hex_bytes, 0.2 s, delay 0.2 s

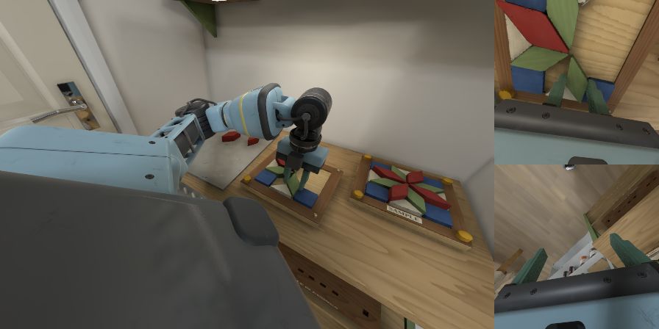R 293 141 -111, 0 100 0, -37 0 93, 110. L 133 336 341, 1 100 0, 80 0 -60, 35. Base. Head 68 39. Camera 1202, 0 63 78, 100 0 0

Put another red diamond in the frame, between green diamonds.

8008008008008008000008008007DB80180081D976800800800800800
